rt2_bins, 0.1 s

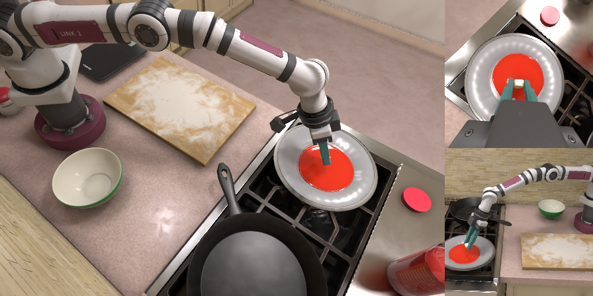R 637 -219 66, 40 -14 -90, -19 -98 7, 22. Camera 325 -533 610, 10 55 -83, 99 -14 3

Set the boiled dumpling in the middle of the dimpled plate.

0 128 128 122 128 128 128 187
